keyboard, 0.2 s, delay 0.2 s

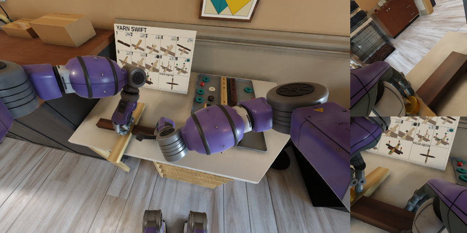R -79 475 253, -41 91 9, 21 0 98, 35, tips 15 23 124, 21 72 126, 4 73 125, -13 68 122. L -208 460 280, 0 100 0, 49 0 87, 37, tips 16 -20 125, 24 -72 125, 5 -72 125, -10 -41 59. Base. Head 2 54. Camera 498, 0 81 58, 100 0 0

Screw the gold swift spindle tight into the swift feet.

R> x15 L> r1 q21 thumb 0 -2 0
